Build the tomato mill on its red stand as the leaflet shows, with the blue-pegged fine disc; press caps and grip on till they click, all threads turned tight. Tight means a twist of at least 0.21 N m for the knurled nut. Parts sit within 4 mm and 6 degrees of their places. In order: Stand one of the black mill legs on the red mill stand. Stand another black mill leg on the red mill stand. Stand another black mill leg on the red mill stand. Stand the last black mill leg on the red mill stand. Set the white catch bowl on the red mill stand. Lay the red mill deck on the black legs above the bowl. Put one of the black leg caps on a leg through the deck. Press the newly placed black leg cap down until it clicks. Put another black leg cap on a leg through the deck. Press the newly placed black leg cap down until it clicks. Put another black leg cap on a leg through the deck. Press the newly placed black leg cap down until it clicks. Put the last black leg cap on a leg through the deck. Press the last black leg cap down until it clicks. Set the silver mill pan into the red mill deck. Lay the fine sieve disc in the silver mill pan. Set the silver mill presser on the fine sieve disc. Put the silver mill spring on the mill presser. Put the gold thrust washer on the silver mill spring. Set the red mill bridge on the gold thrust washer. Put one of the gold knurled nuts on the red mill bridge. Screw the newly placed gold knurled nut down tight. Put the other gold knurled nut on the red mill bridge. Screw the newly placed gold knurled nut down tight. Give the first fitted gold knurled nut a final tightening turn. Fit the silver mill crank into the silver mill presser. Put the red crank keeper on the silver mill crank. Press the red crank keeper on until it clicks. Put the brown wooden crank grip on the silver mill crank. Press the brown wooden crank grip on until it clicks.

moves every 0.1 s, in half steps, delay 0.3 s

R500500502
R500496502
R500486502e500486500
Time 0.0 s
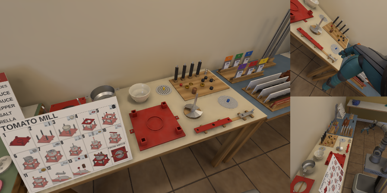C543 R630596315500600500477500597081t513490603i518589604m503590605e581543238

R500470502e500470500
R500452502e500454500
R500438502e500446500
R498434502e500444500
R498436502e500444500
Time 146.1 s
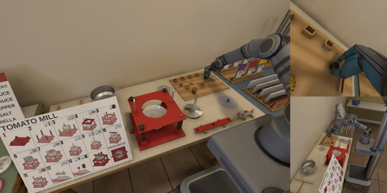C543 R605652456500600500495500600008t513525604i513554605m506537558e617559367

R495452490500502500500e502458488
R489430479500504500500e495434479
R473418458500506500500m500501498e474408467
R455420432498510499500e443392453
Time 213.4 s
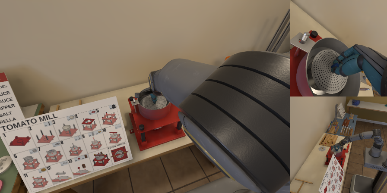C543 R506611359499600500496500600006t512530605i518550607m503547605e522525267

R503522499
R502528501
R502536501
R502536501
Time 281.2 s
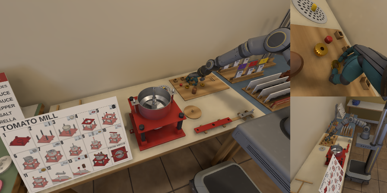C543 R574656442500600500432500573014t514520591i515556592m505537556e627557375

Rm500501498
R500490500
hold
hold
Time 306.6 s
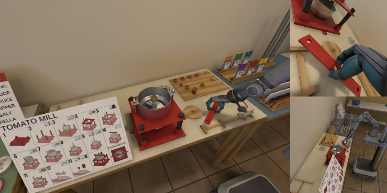C543 R584639369494600498421496562024t513518605i517554605m504554604e648530332

R511360506497542497500e491452359
R511356506497544497500e502464372
R513354506498546495500e513474395
R514358509498546493500
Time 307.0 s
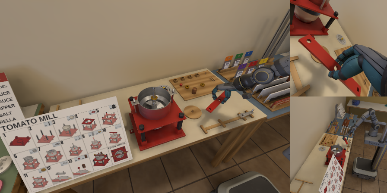C543 R586619369497600498435500576024t513517605i517554605m504554604e646519311

R514372509498542493500
R514392509500536494500
R510416508500528494500
R508436507499522496500
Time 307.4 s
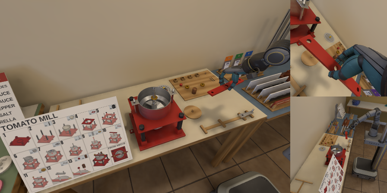C543 R587597370498600496455503589024t513517605i517554605m504554604e649515296

R504458506
R503476503501508498500
hold
hold
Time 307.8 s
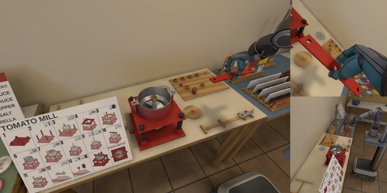C543 R589586370500600496468504595024t513517605i517554605m504554604e651514294

hold
hold
B500502500
B501508500
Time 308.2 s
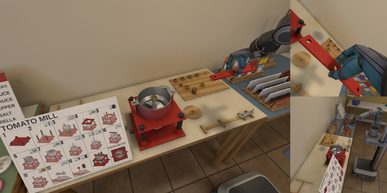C543 R589585370501600496469504595024t513517605i517554605m504554604e651514293

B503518500
B506530500
B507541500
B509550500
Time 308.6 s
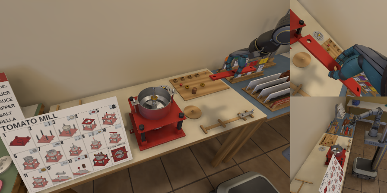C543 R586584370500600496469504595024t513517605i517554605m504554604e647514293

B510557500
B511563501
B511567501
B512570500
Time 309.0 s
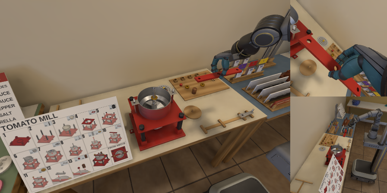C543 R566584367501600496469504595024t513517605i517554605m504554604e628514290

B512570500
B512568500
B511564500
B510558500
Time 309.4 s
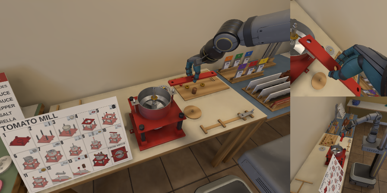C543 R537585363501600496469504595024t513517605i517554605m504554604e600514286

B509551500
B508542500
B506532500
B504521500
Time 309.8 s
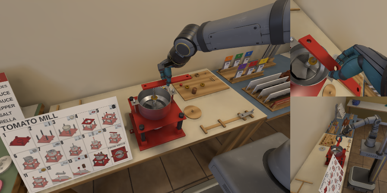C543 R513585360501600496469504595024t513517605i517554605m504554604e575514283

R506498502 B501510500
hold
hold
hold
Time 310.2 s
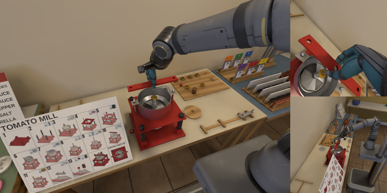C543 R503585359501600496469504595024t513517605i517554605m504554604e566513282

hold
hold
hold
R506508506496498499500
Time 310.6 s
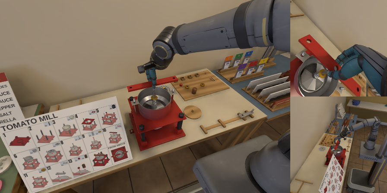C543 R503585359501600496469504595024t513517605i517554605m504554604e565514282

R511514512494498498500
R511516512495498496500
hold
hold
hold
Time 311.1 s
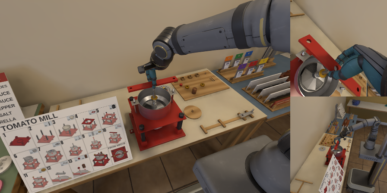C543 R504586359501600495468506595024t513517605i517554605m504554604e564514283

hold
R502504501
R502512501498500499500
R500516500
R501518503
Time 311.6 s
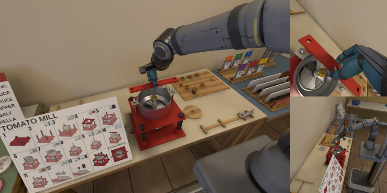C543 R505587360503600494468507594024t513517605i517554605m504554604e564514283

R501518503
R501520503
R502520501
R502520501
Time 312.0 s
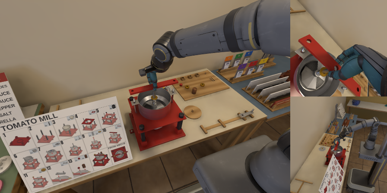C543 R505590360503600493468508594024t513517605i517554605m504554604e563515283

R502520501
R501518503
R502518501
R502516501
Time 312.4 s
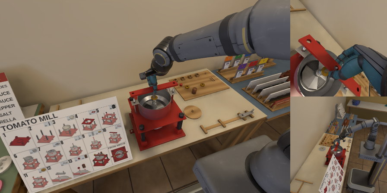C543 R505593360503600493468508594024t513517605i517554605m504554604e561515283

R504516501
R503514503
R503514503
R502514501
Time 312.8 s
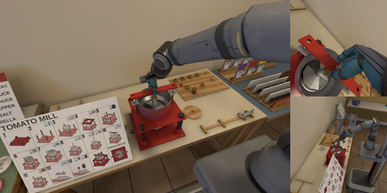C543 R505596360503600493468507594024t513517605i517554605m504554604e560516284

R502514501
R502516501
R501518503
R501522503
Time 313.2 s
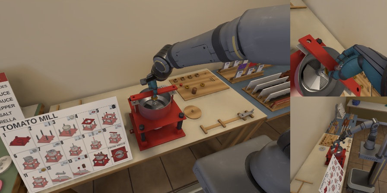C543 R505599360503600493468508594024t513517605i517554605m504554604e559517284

R501522503
R504518501
R502512501
hold
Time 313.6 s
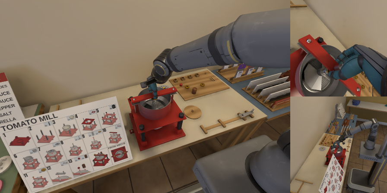C543 R505602360503600493468508594024t513517605i517554605m504554604e557518284

hold
hold
Rt500505499i501502500m500502500
Rt500502500i500501500m500501500
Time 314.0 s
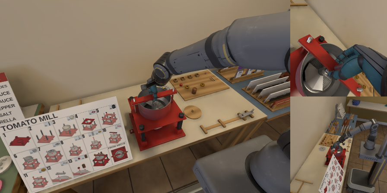C543 R505604360503600493468508594024t513517605i517554605m504554604e556518284

Rt500499500
Rt500498500i499500500
Rt500498500i500501500m500501500
R502498501t500497500i500502500m500502500
Rt500495499i500506500m500506500
Rt500495499i500509500m500509500
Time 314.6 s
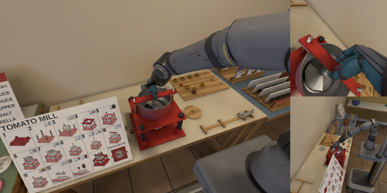C543 R505604360503600493468507594028t513516605i517556605m504556605e556518284

R503496503t500497499i501508500m500508500
R504484506t500499500
R506466508
R511448512500502500500t500501500
R514436515500504500500m500501501
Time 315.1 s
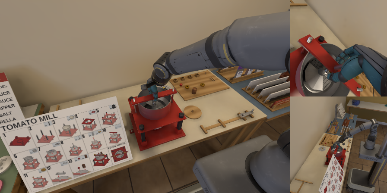C543 R505604360503600493468508594042t513511604i517565605m504565605e557518284

R516440516
R514450515
R511468512500502500500
hold
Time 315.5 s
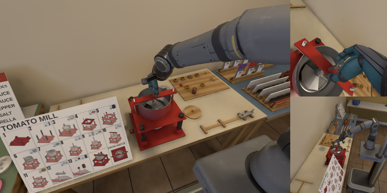C543 R506596362503600493469507595042t513512605i518566605m504566605e561516284

hold
hold
hold
Ri500501500
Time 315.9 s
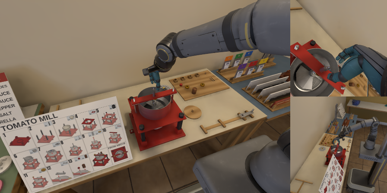C543 R507591363503600493470507595042t513512604i518566605m504567606e563515285

Rt500496501i499506502m500493498
Rt500488501i498514501m500480485
Rt500481499i496518499m501473469
Rt500482498i496516497m502479464
Rm501489475
hold
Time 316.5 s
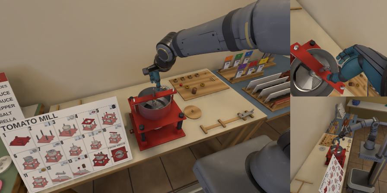C543 R508591363503600493470507595047t513504606i516576607m503553597e563515285

Rm500499494
hold
R502500505t500502501i500492502
R514504520500504500500t500508501i500487501
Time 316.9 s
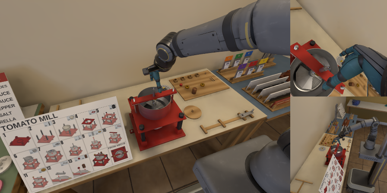C543 R508591363503600493470507595060t513490603i513589604m505536566e563515285

R532512541502508501500t500511501i500484501
R555524568502514501500t500512501i500488500
R573534589504520501500i500495500
R585546604504522501500t500506499i500497500
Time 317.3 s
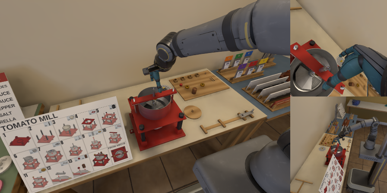C543 R508591364503600493471507595052t513493604i513579605m505537563e562515285

R587558609504522501500t500503498
R588570607504522501500t500497500i500496500m500500499
R585578604502522501500t501510500i501486499m500500498
R583584601502522501500t500504500i500501500m500500499
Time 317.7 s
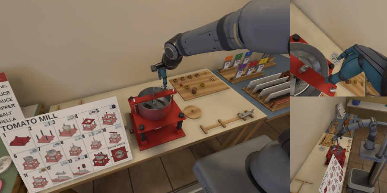C543 R519597377502600494481506598036t513505605i513570605m505537563e559518292

R582586600504522499500t500501499
R582588598504522499500t499500499i499504500m500500501
R582590598504522501500t499500500i500503500
R580590598504520501500t500501500i500501500
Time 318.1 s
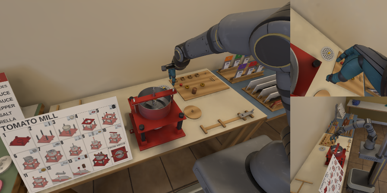C543 R533609393501600495492505600028t513510605i513565605m505537562e555524305

R580590598504520501500
R580588598504520501500
R578588597504520501500
R574584591504520501500
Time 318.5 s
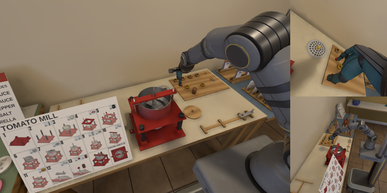C543 R546623409501600497504503600032t513509605i513569605m505537562e555535320

R568576585504518501500
R555562568504514501500
R542546550504510501500
R524528529
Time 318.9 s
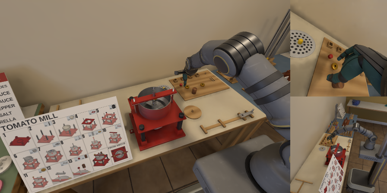C543 R558637423500600498515502599032t513509605i513569605m505537562e559550333

hold
R502504505503502499500
hold
hold
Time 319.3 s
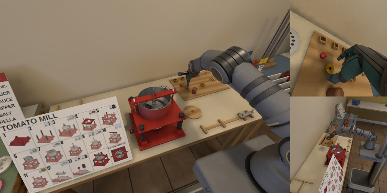C543 R565644431500600499521501598032t513509605i513569605m505537562e562558338

R502498501500500500500
R502506501t500505500i500495500
R503522499
R503534499t500505500i500495500
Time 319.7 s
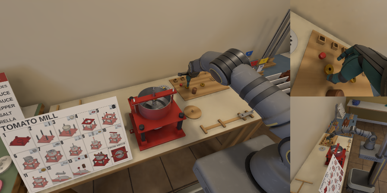C543 R565644432500600500521500598032t513509605i513569605m505537562e561558337

R503540499t500504500i500495500
R502532501t500504500i500495500
R502524501t500504500i500495500
R502514501502500501500t500504500i500495500
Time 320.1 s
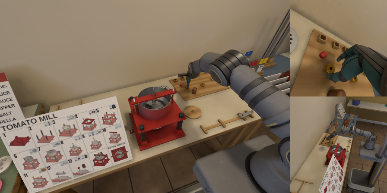C543 R565648431500600499521501598024t513514605i513564605m505537562e561561338

Rt500504500i500495500
Rt500504500i500495500
Rt500502500i500495500
Ri500499500
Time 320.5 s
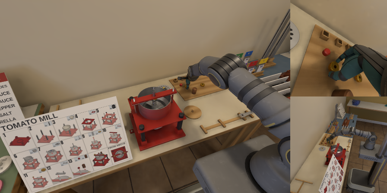C543 R565652432500600500521500598017t513518605i513559605m505537562e562563339

Rt500505499i500495499m500500499
Rt500510498i501491497m500500497
Rt500511497i501489496
Rm500500497
Rt501512497i502489497m500500497
